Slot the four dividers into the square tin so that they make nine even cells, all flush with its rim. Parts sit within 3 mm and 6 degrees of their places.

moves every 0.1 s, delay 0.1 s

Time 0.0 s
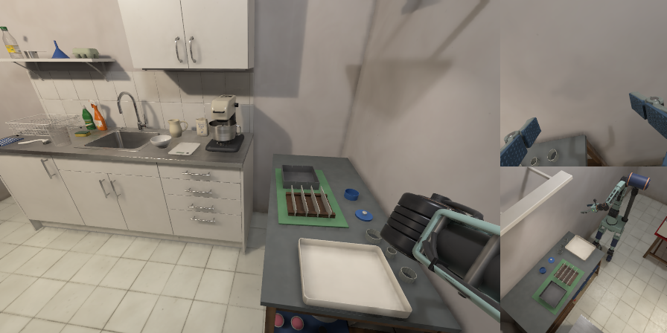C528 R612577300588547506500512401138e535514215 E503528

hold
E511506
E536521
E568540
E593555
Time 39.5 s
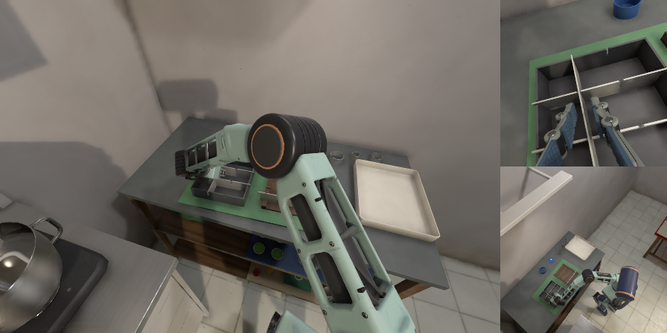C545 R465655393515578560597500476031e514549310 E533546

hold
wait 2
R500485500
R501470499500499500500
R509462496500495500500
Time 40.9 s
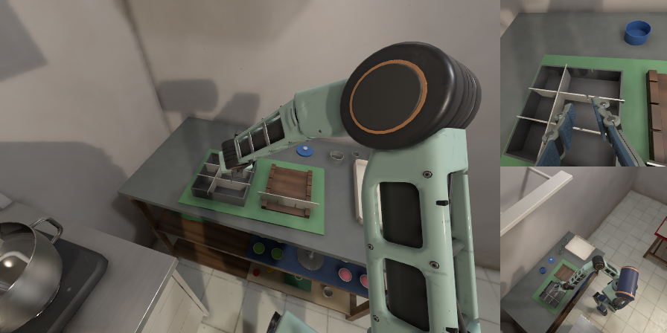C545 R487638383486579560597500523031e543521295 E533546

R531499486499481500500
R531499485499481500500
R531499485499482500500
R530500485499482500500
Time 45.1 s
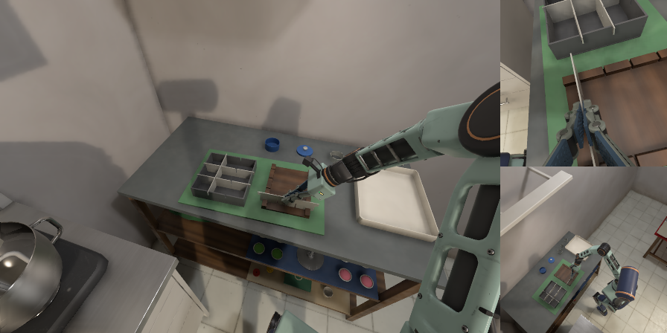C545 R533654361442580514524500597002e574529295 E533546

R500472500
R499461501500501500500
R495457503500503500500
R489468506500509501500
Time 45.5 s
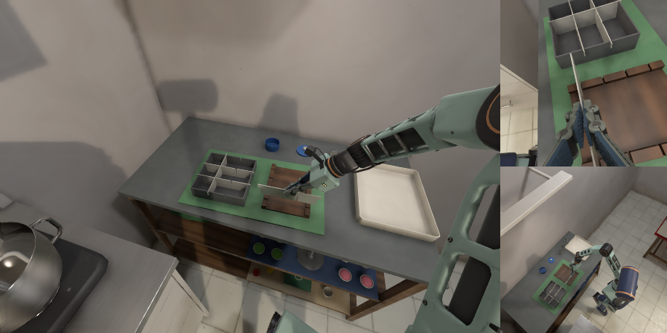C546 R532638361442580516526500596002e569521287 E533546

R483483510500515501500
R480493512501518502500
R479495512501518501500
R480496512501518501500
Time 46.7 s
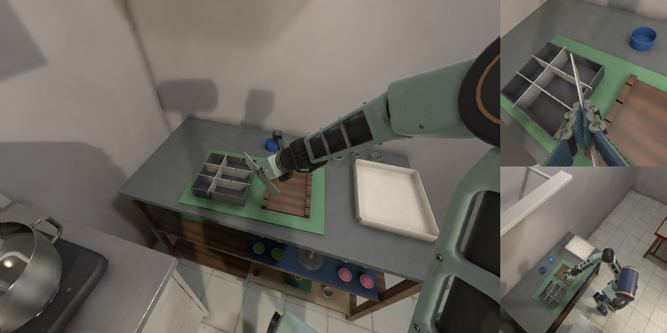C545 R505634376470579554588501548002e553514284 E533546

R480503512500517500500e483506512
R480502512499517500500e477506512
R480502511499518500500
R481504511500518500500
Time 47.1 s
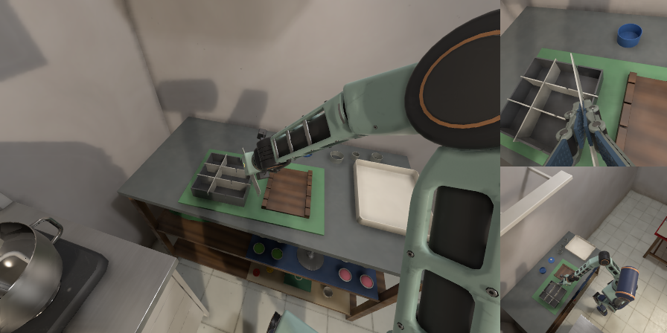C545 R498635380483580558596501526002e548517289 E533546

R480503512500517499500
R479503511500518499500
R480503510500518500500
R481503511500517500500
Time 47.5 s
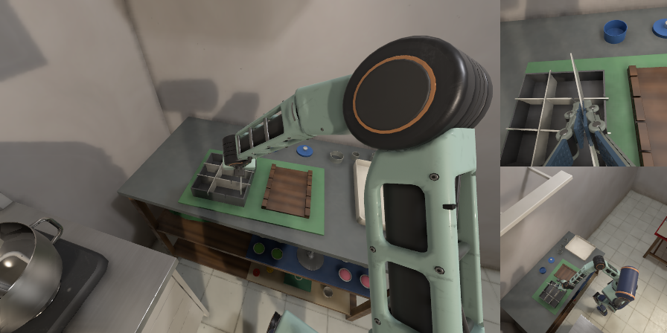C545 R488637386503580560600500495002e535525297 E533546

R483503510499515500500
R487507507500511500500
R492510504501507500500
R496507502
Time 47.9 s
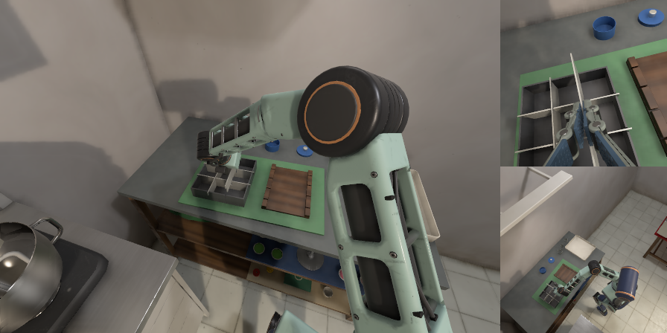C545 R482640389514580558597500477002e527532303 E533546

hold
hold
hold
hold
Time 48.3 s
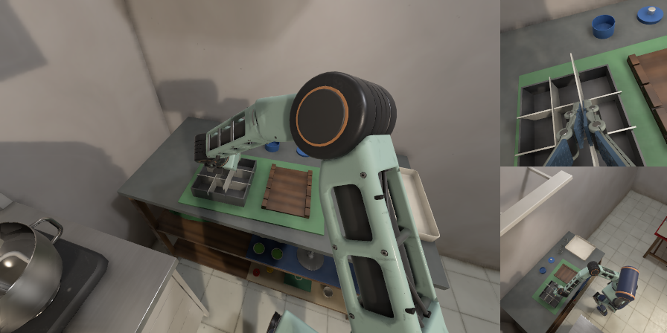C545 R482641389514580558597500477002e527532303 E533546

R500505500
R500511500
R499514500
R500515500
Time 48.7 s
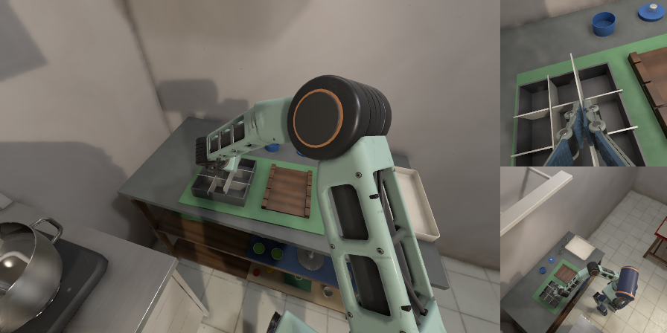C546 R481645389514580558597500477002e526534304 E533546

R500514500
R500514500
R500513500
R500514500
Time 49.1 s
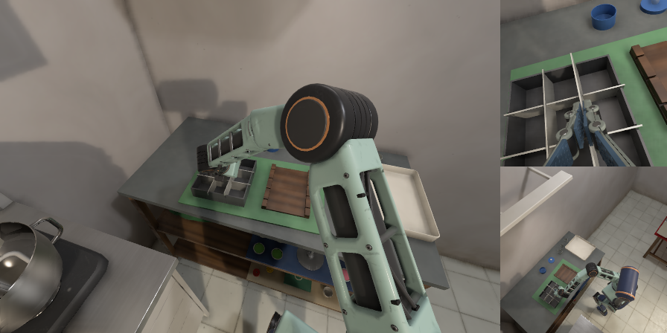C545 R482651389514580558597500477002e524538306 E533546

R500512500
R500510500
R500507500
hold
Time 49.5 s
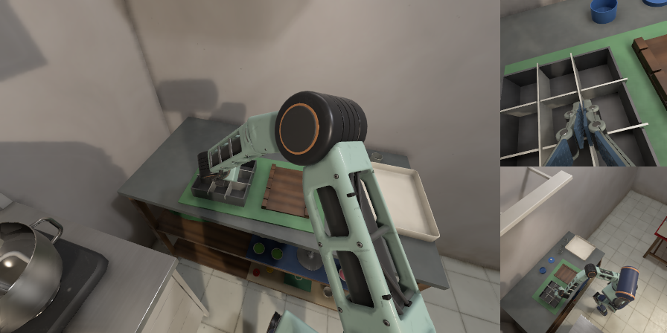C545 R481655389514580558597500477002e523540308 E533546

hold
R500501500500501500525
hold
R500502500500500500500
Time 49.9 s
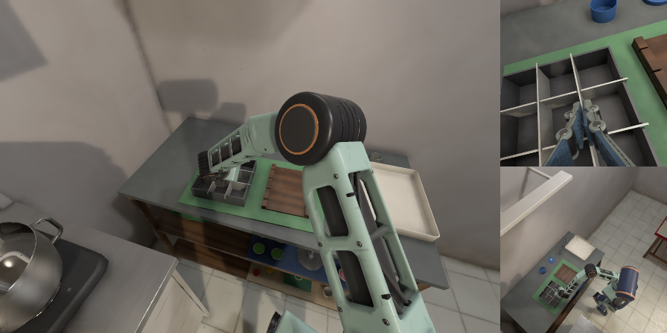C545 R481655389514581558597500476012e523540308 E533546

R500500500
hold
hold
hold
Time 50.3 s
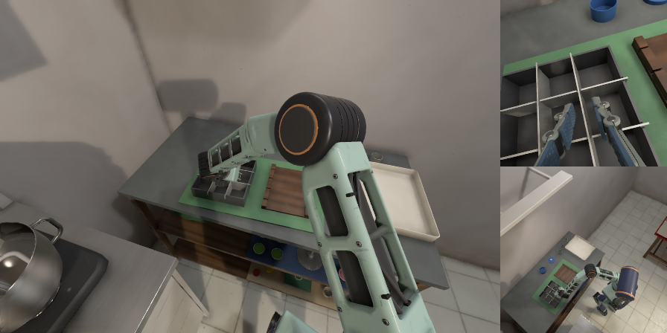C545 R481655389514581558597500476031e523540308 E533546

hold
R500485500
R500470499
R499460495
R497457490
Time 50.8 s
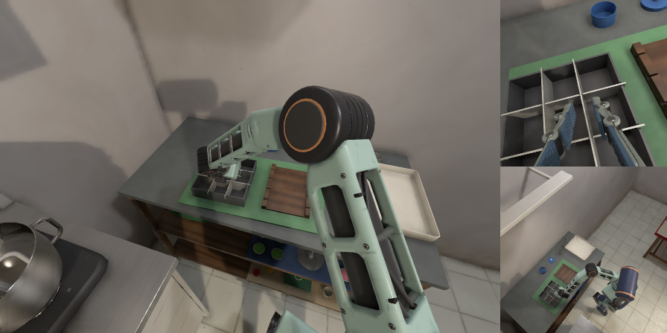C545 R481647389514580558597500476031e526534304 E533546

R495457483
R495460478
R496469480
R496477486
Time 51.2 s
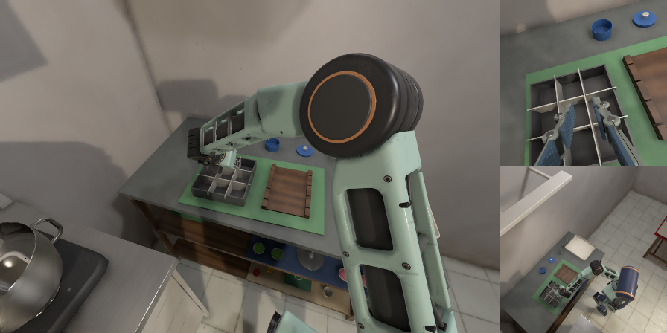C545 R480629381514580558597501477031e529523295 E533546

R498489493
R499497498
hold
hold
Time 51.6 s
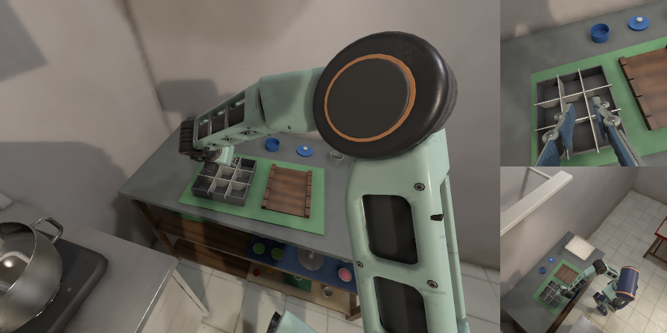C545 R479624378514580558597500476031e529521293 E533546

hold
hold
hold
hold
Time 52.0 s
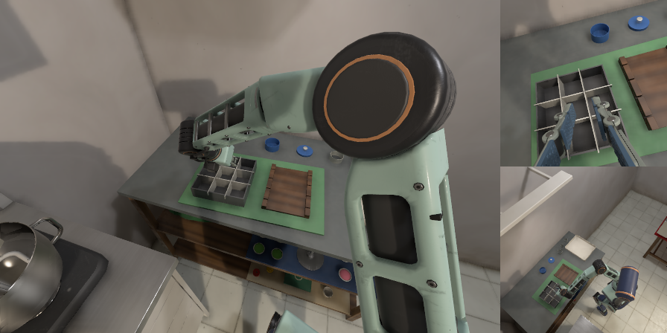C545 R479624378514580558597500476031e529521293 E533546

hold
hold
hold
hold
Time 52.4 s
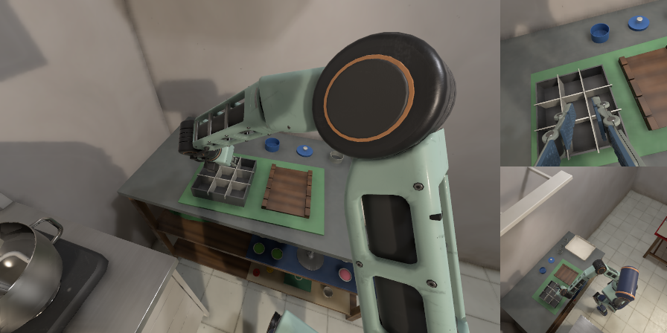C545 R479624378514580558597500476031e529521293 E533546

done
